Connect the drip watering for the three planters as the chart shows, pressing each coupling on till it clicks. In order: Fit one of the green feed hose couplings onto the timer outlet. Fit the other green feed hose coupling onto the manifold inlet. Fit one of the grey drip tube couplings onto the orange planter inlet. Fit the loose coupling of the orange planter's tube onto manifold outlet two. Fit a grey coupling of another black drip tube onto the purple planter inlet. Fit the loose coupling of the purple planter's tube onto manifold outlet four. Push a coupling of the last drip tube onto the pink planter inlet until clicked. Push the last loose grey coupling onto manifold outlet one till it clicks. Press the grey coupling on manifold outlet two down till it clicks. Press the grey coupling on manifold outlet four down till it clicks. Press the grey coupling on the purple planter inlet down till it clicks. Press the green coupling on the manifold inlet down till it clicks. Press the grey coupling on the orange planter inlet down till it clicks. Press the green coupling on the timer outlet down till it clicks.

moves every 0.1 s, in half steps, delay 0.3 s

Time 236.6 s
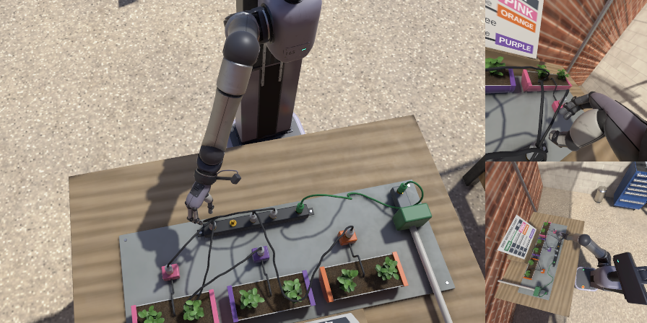C564 R477815362518594471432491427030t513518605i520561606m505560605r492534556e503719436

R630454431501452502500
R625462435501454502500
R610486447501456502500
R589522464499458503500
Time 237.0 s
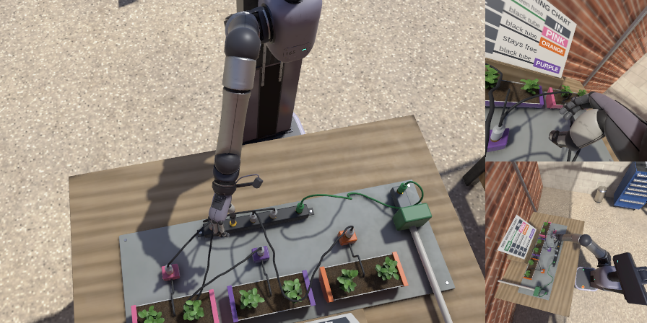C564 R496807351523595477452491413030t513518605i520561606m505560605r492534556e504718437

R560562484499464503500
R534598500500468500500
R517612511500476500500
R504612516500482500500
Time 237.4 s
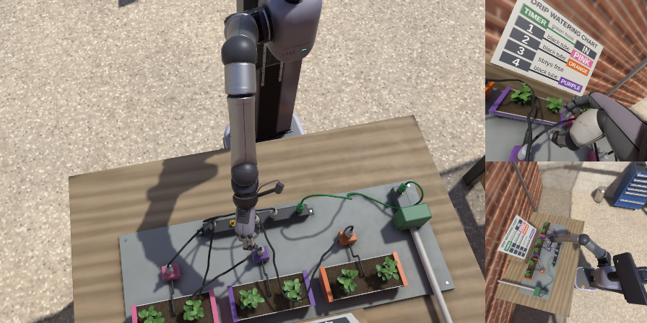C564 R514804342526595484474491404030t513518605i520561606m505560605r492534556e501723433

R497598516500488500500
R495584515
R494566513500496500500
R493550511
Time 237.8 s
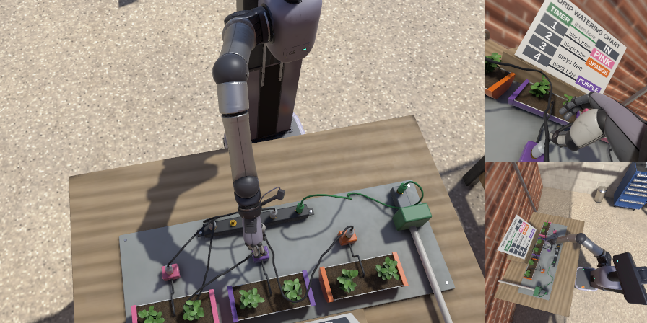C564 R518819342528595488488491401030t513518605i520561606m505560605r492534556e496733428

R495532508
hold
Rt499498500
hold
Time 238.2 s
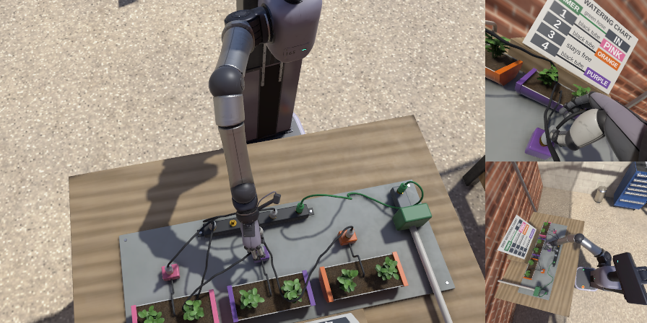C564 R517831344528595489492491401029t513519604i520561606m505561605r492534556e494741425

hold
Rt499502500i500496500m500496500
R503500503t500510498i500494499m500495499r500500499
Rt500502500i500497500m500497500r499500500
Rt501511497i499493498m500494498r500500499
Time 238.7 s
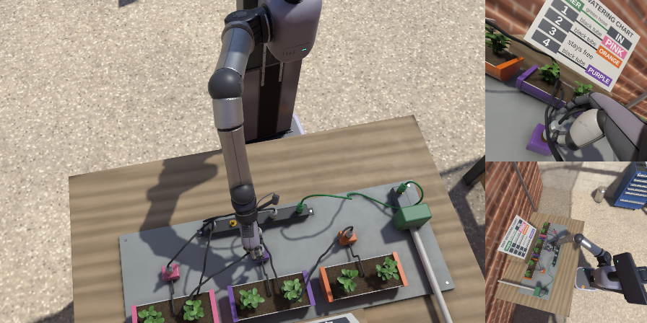C564 R516833344528595489492491401029t513519604i520561606m505561605r492534556e493742424

Rt502522492i498487496m499488496r500500498
Rt499499501i500497500m500497500r500500501
Rt499489503i501500502m500499502r500500501
Rt499498501i501501501m500501501
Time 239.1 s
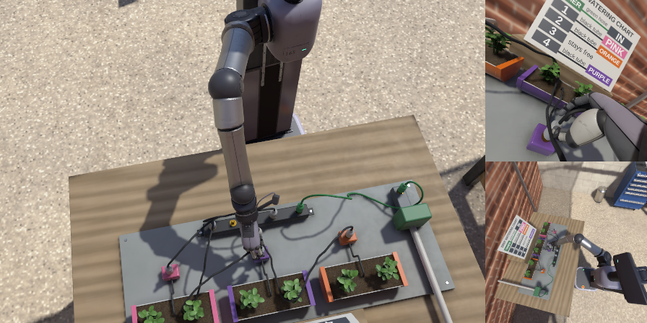C564 R516833344528595489492491401017t513526603i520555605m505556605r491534555e493742424

Rt500504499i500499499m500498499r500501499
Rt500508498i500498499m500497499
Rt500505499i500499500r500500499
Rr500500499
